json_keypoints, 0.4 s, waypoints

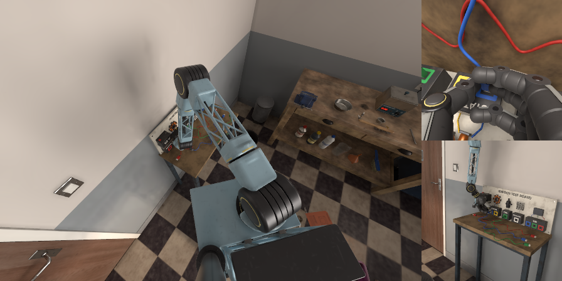R 699 290 61, 58 19 -80, -59 77 -24, 11, tips 0 -29 180, 30 -16 151, 0 5 171, -30 -19 146. Base. Head -13 58. Camera 7 189 1138, 51 -12 -85, -22 -98 0
{"arm": {"points": [629.7, 267.3, 156.2, 708.0, 278.3, 64.6, 689.6, 302.2, 57.0], "thumb": [0.0, -29.2, 179.7], "index": [30.3, -16.4, 151.3], "middle": [0.0, 5.2, 171.1], "ring": [-30.3, -19.4, 145.6]}, "base": [0.0, 0.0, 0.000], "head": [-0.222, 1.021]}

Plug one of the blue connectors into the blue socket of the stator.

{"arm": {"points": [634.1, 270.4, 156.0, 709.4, 285.5, 63.2, 697.7, 301.0, 58.4], "thumb": [0.0, -13.0, 175.3], "index": [30.3, -16.2, 151.6], "middle": [0.0, -12.4, 161.1], "ring": [-30.3, -19.5, 145.6]}}
